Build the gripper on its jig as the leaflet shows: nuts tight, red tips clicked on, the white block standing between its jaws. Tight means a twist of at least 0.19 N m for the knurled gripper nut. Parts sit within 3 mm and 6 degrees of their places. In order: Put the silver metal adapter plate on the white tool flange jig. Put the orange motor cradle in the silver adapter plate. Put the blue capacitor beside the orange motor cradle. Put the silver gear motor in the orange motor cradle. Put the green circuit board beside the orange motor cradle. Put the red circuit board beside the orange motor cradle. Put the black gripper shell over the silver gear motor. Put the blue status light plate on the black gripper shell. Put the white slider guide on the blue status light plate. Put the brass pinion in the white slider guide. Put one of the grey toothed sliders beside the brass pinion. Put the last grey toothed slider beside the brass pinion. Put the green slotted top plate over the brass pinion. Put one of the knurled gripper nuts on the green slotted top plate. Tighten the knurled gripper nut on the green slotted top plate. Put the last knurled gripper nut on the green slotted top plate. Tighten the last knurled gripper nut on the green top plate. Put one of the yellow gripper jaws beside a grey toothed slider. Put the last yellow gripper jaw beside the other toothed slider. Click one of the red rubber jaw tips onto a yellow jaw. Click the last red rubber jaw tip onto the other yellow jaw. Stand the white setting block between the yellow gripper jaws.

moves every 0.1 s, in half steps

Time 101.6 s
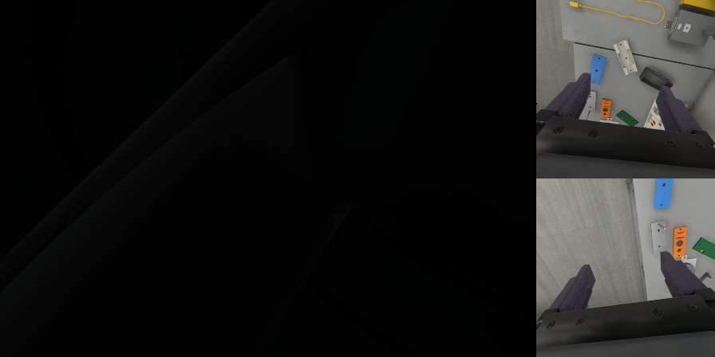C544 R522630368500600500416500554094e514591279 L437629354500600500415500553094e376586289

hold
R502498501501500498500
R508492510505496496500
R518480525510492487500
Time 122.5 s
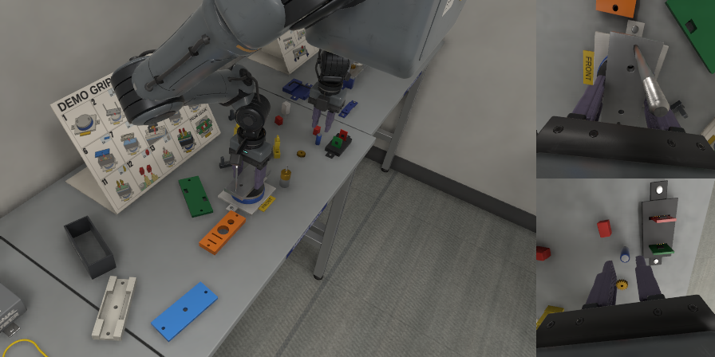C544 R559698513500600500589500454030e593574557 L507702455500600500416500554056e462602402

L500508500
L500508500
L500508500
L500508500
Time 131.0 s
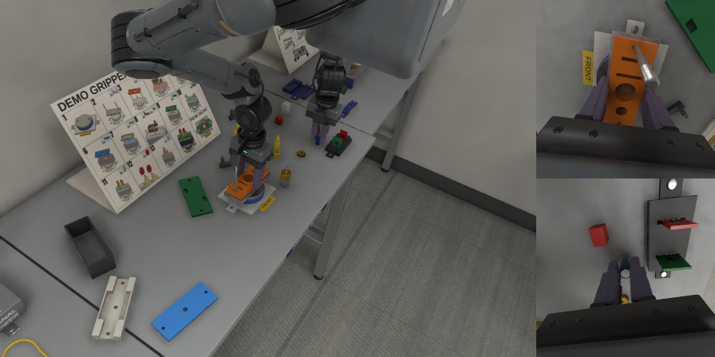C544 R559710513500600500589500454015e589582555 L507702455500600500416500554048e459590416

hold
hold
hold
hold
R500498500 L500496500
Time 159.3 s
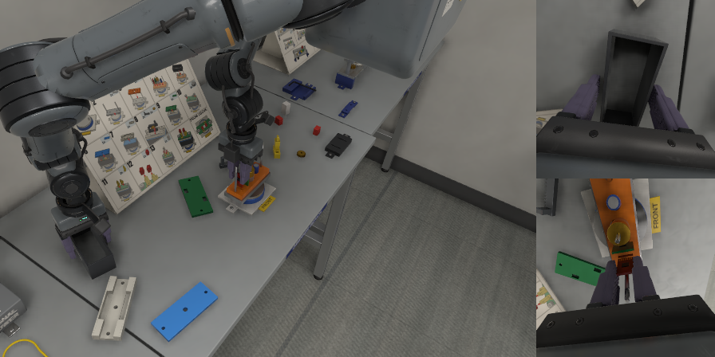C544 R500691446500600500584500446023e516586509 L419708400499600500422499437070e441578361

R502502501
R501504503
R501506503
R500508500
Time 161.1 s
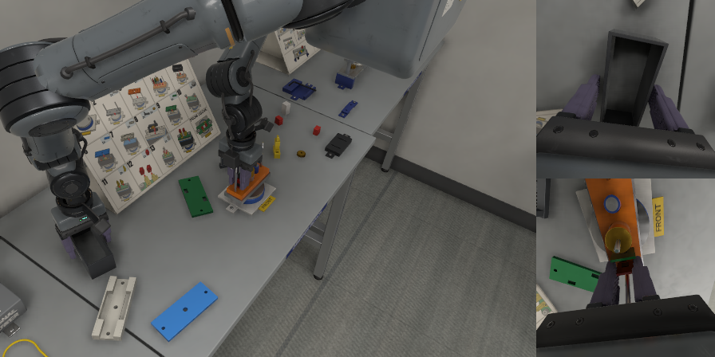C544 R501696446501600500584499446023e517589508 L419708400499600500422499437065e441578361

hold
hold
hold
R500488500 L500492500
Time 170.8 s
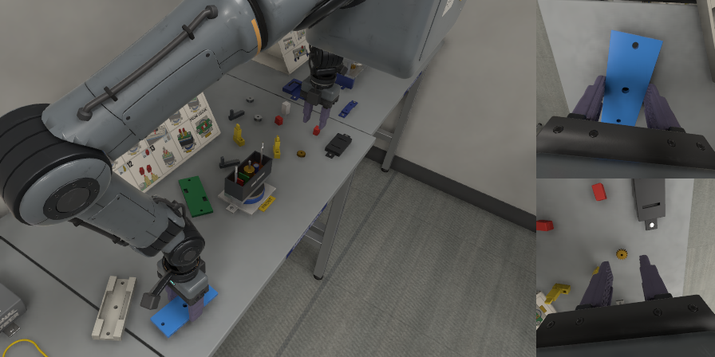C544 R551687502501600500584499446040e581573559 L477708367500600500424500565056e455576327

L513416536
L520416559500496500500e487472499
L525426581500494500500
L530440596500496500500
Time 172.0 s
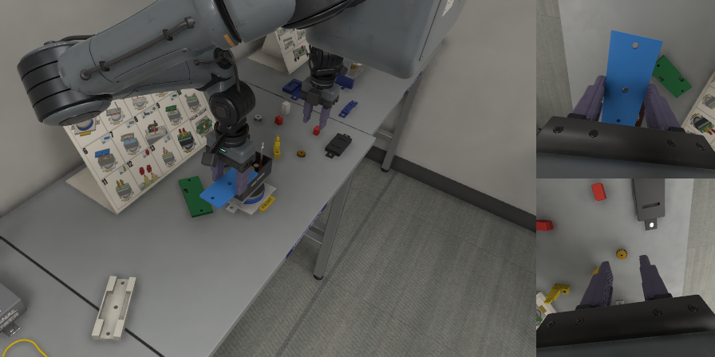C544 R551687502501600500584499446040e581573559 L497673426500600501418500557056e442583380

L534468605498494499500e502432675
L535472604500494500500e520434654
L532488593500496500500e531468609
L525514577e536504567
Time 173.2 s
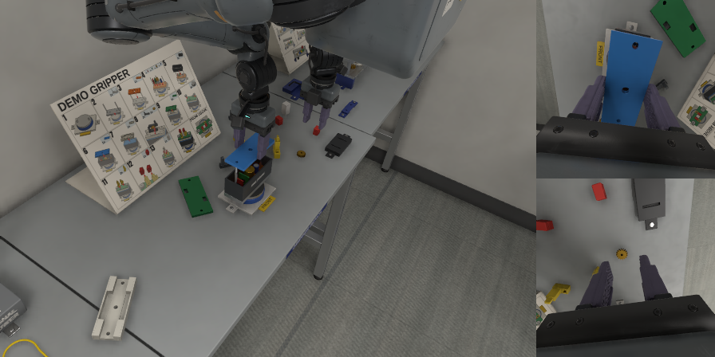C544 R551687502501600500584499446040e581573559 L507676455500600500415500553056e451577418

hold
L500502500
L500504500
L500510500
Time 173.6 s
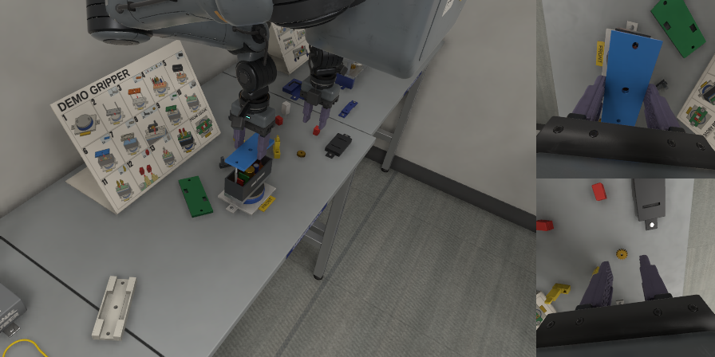C544 R551687502501600500584499446040e581573559 L507677455500600500415500553056e451577418

L500516500
L500528500
L500536500
L502542501
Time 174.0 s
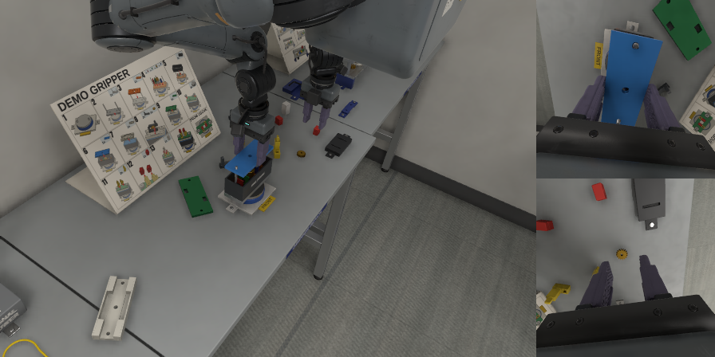C544 R551687502501600500584499446040e581573559 L507683455500600500415500553056e452580417

L500542500
L500532500
L499518502
hold
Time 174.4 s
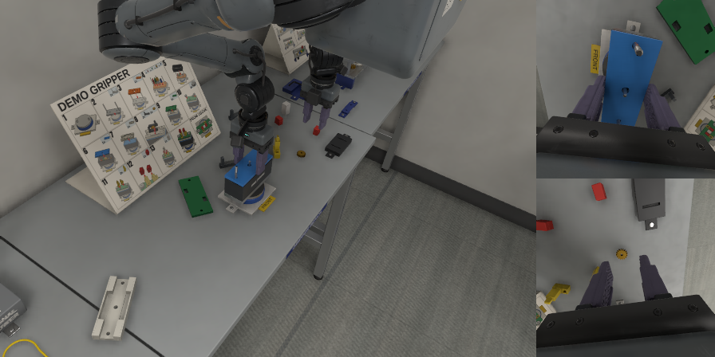C544 R551687502501600500584499446040e581573559 L507690455500600500415500553056e455584416

hold
L500500500
hold
L500500500500502500515
hold
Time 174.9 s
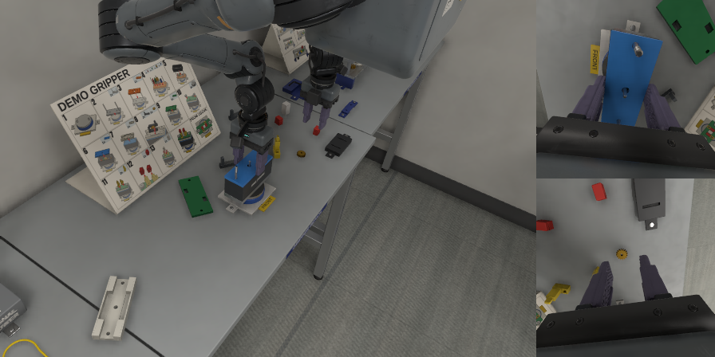C544 R551687502501600500584499446040e581573559 L507690455500600500416500554056e455584416

hold
hold
hold
hold
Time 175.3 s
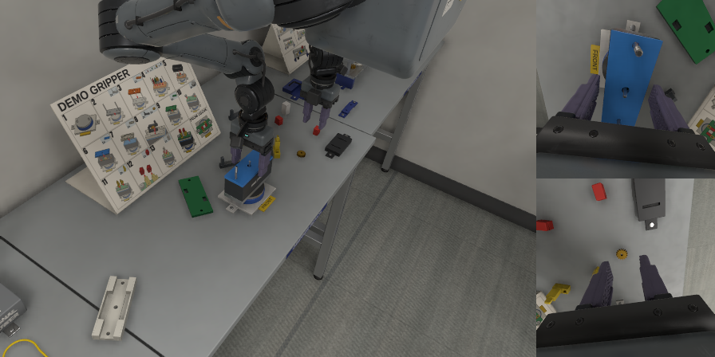C544 R551687502501600500584499446040e581573559 L507690455500600500416500554071e455584417

L498496499
L498478496
L493460489500498500500e480474495
L477460469500496500500
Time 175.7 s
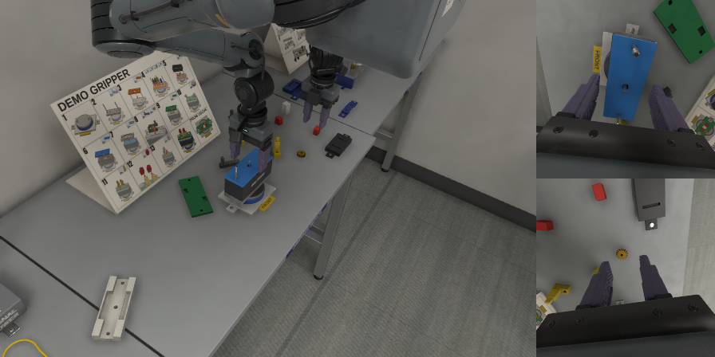C544 R551687502501600500584499446040e581573559 L505684454500600500415500553071e452581416

L460470447500494500500
L446492424500490500500
L437510412500486500500e454484403
L434520405500484500500e459482395
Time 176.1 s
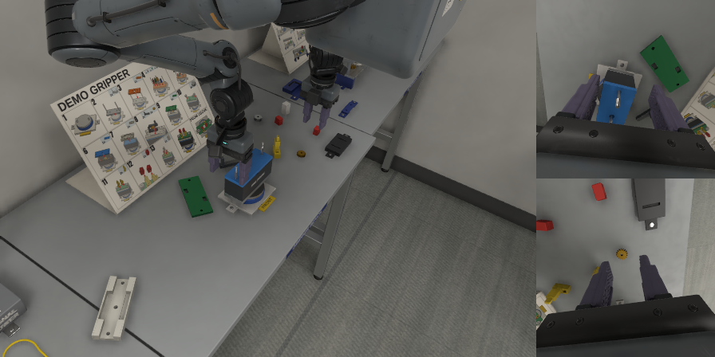C544 R551687502501600500584499446040e581573559 L493683437500600500411500545071e442577400

L433520407500482500500e468482388
L433520407500480500500e479488374
L434520405500480500500e492494361
L432522404500482500500
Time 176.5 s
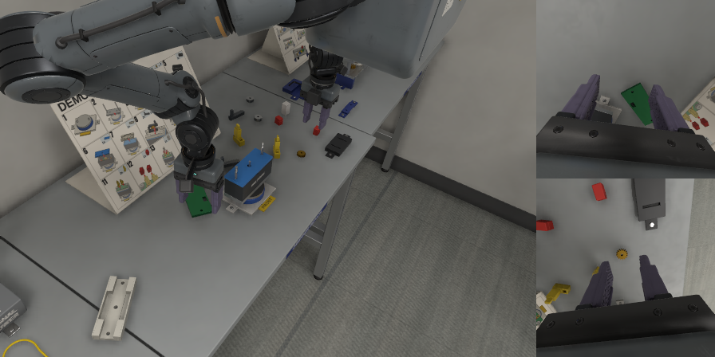C544 R551687502501600500584499446040e581573559 L478688416500600500405500532071e438574372

L431522406500482500500e514486370
L430520407500482500500e523484380
L432520404500480500500e523476399
L433520407500480500500
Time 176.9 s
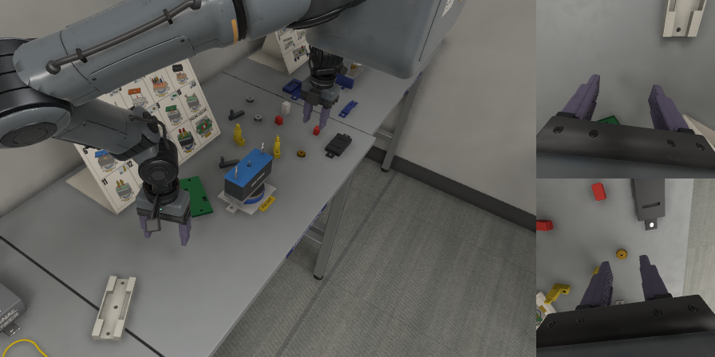C544 R551687502501600500584499446040e581573559 L462692395500600500402500517071e441570347

L432520409500482500500e532480418
L433520407500482500500
L434522405500482500500
L438530417502486501500
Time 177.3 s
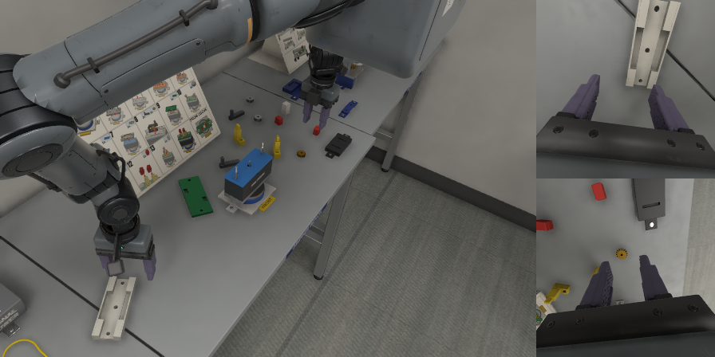C544 R551687502501600500584499446040e581573559 L447697374500600500400500504071e448566332

L447538430502492501500
L469542455500496500500
L487540480
L496524495
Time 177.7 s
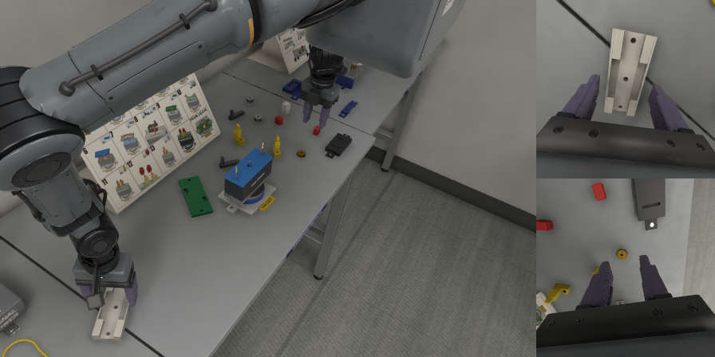C544 R551687502501600500584499446040e581573558 L441706366500600500400500502071e449569331

hold
hold
hold
L501518503500498500500
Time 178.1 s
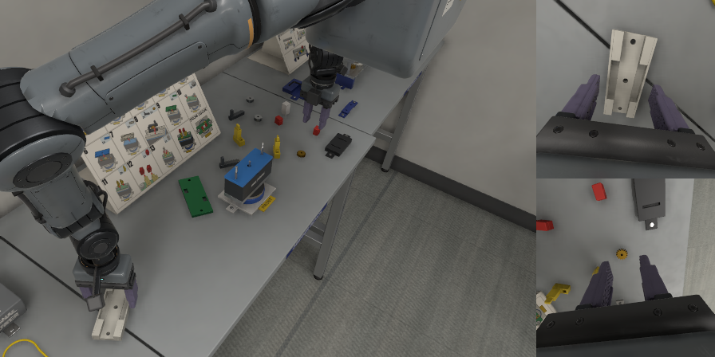C544 R551687502501600500584499446040e581573559 L441706366500600500400500501071e449569331

L500534500
L502534501
L500524500e496516518
L500514500
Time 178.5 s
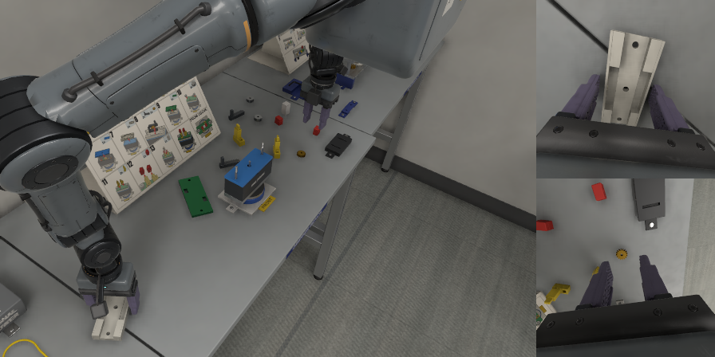C544 R551687502501600500584499446040e581573559 L441713366500600500400500501071e448574336

hold
L501500498
hold
L500500500500500500476
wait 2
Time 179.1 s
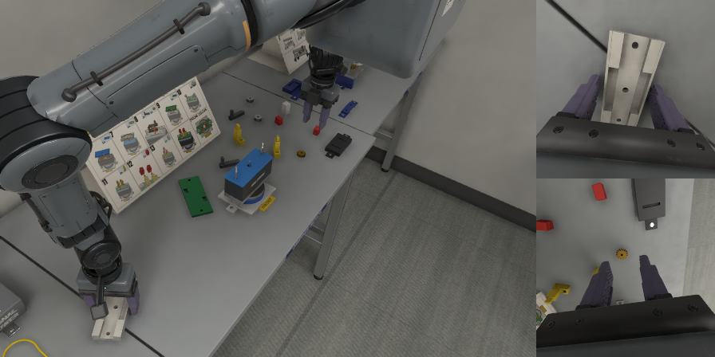C544 R551687502501600500584499446040e581573559 L441713366500600500400500501071e448574336

hold
hold
hold
L500496500
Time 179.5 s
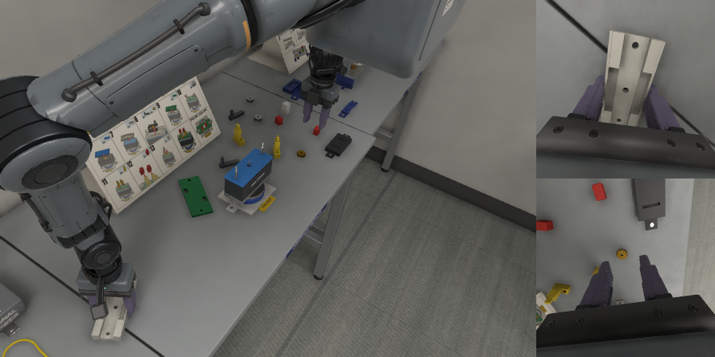C544 R551687502501600500584499446040e581573559 L441713366500600500400500501056e448574336

L500484500
L501466503
L505438508
L512416519500502500500
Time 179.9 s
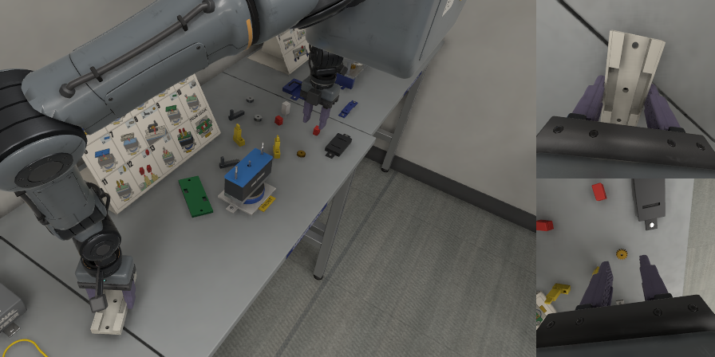C544 R551687502501600500584499446040e581573559 L442706367500600500400500501055e449569331

L526408537500508500500
L540412557500512500500e498460485
L551428574500514500500
L559444583500516500500
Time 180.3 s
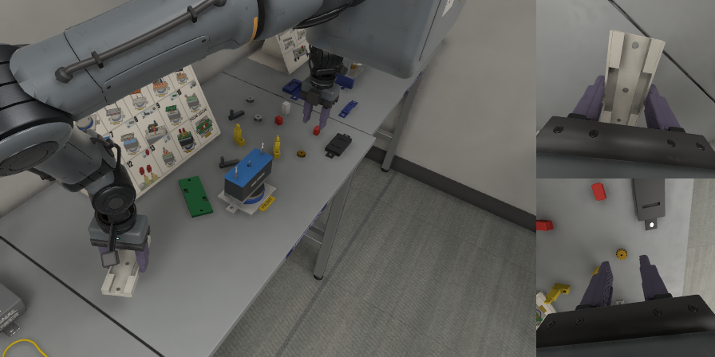C544 R551687502501600500584499446040e581573559 L450687378500600500400499508055e449561327

L565460589500518500500
L567472593498520499500
L568478596498518499500e460530591
L568480596501518498500e464528600
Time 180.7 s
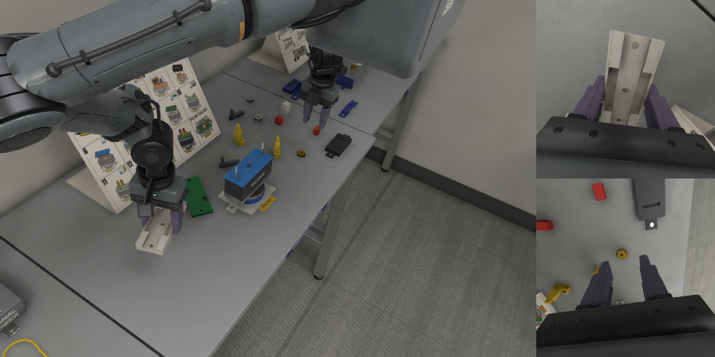C544 R551687502501600500584499446040e581573559 L465680398500600500403500522055e442566342

L567482593501518498500e471530607
L569482594500518500500e479534618
L568482596500518500500e490534630
L568482596500518500500e499530631
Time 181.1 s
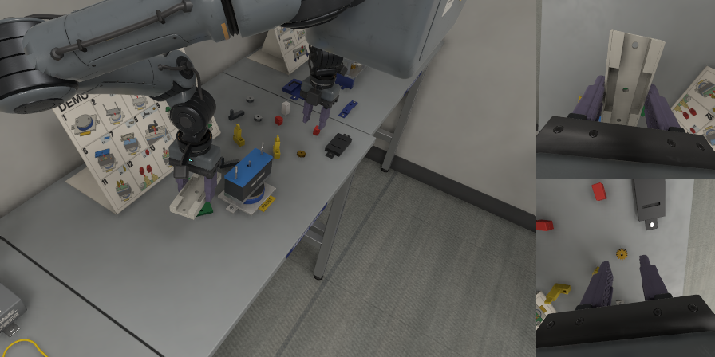C544 R551687502501600500584499446040e581573559 L480676419500600500407500536055e437573367

L567480593500518500500e511526631
L568482591500518500500e521520630
L568482596500516500500e527506634
L566482595500514500500e535490637
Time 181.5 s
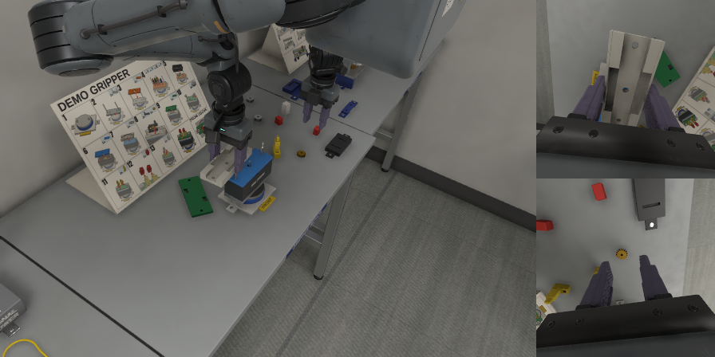C544 R551687502501600500584499446040e581573559 L495672440500600500412500548055e441577397

L559492583500512500500e540492614
L549508565500508500500e540496588
L531524541e530496558
L515532521e518502528
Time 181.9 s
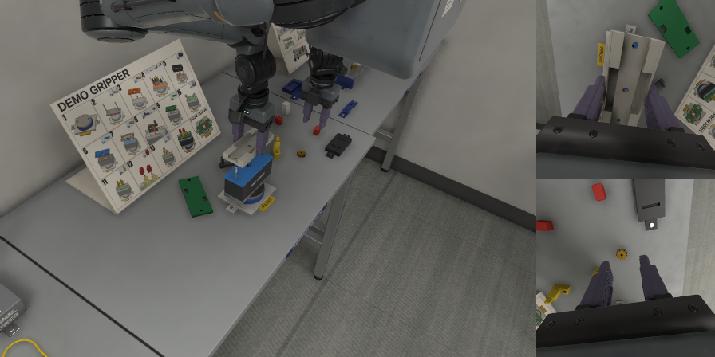C544 R551687502501600500584499446040e581573559 L506673455500600500415500553055e450575417

L503522507
hold
hold
hold
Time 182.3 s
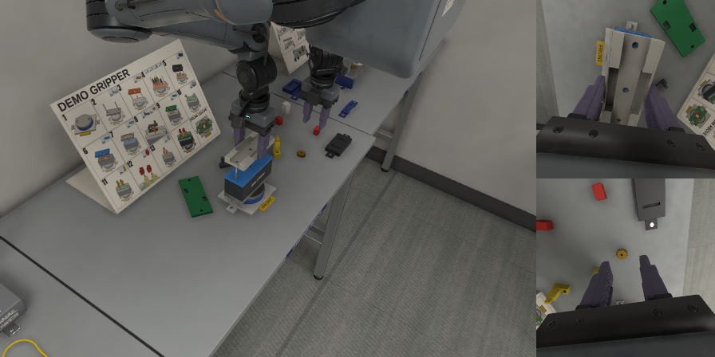C544 R551687502501600500584499446040e581573559 L507676455500600500415500553055e451576418

L500500500500502500500
L500504500
L500510500
L500516500
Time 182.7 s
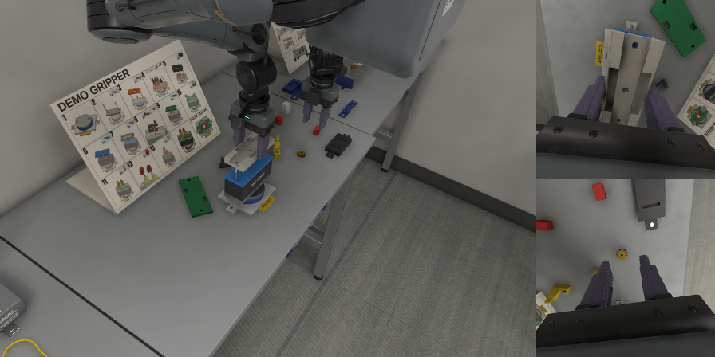C544 R551687502501600500584499446040e581573559 L506677455500600500416500554055e451577418

L500524500
L500532500
L500536500
L500534500
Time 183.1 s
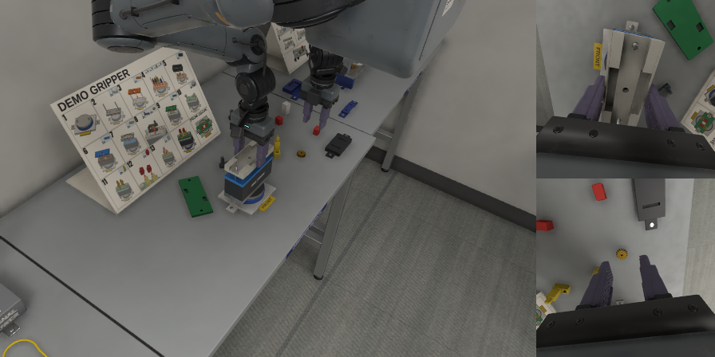C544 R551687502501600500584499446040e581573559 L507684455500600500416500554055e453580417

L500524500
L500512500
L500504500
hold
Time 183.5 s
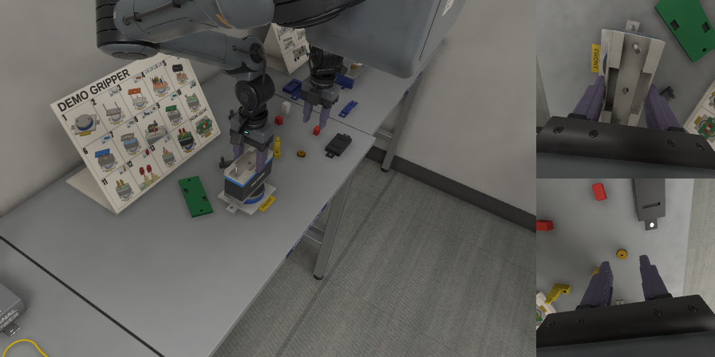C544 R551687502501600500584499446040e581573559 L507688455500600500416500554055e454582417

L500500500
hold
L500500500500500500515
hold
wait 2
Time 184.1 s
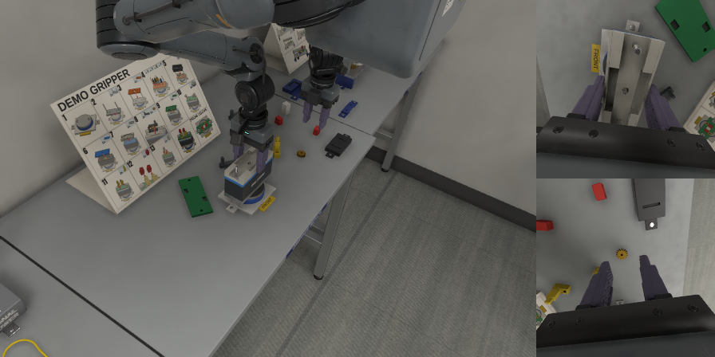C544 R551687502501600500584499446040e581573559 L507688455500600500416500554064e454582417

hold
hold
L500496500
R495496497500498500500 L498480499
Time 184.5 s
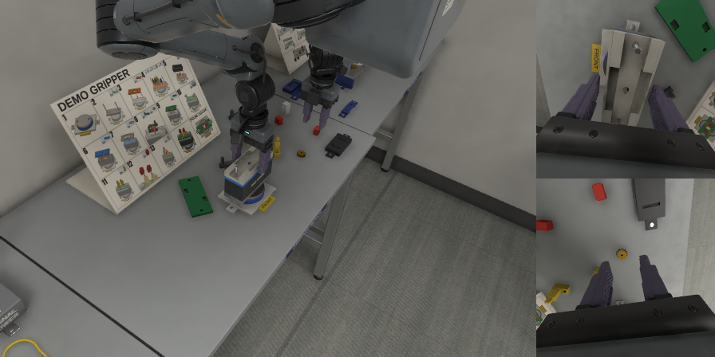C544 R551687502501600500584499446040e581573559 L507687455500600500416500554070e454582417

R490498494500494500500 L494460494e484474499
R480522490502480501500 L479446480500492500500e470466484
R475552487500466500500 L465444465500480500500e459466463
R479576485500456500500 L446460443498466499500
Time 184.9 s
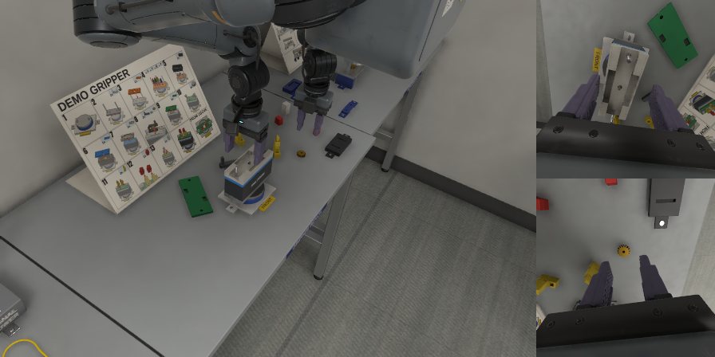C544 R547694500501600500593499463040e575577557 L501676450500600501411500545070e448576413

R486586489499452502500 L434480428498456499500
R493572493499466502500e488542474 L427498420500452500500
R497550498500486500500e503532480 L426508419500450500500
R500526500 L426512419500450500500
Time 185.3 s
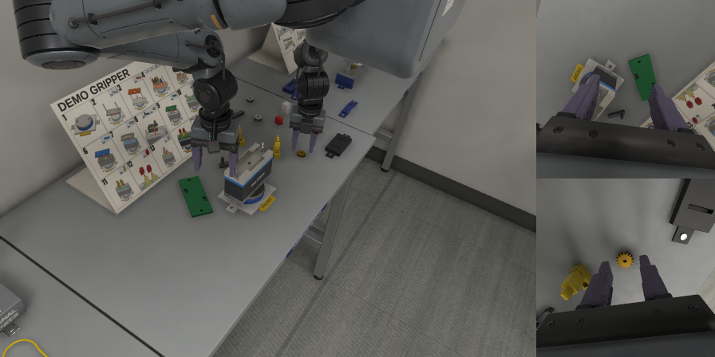C544 R545708499501600500599499483040e570586551 L485675432500600500400500509070e438572389

L424512418500450500500e484482377
L424512418500450500500e493476383
L425514420500450500500e503478389
L434524428500460500500e511486406
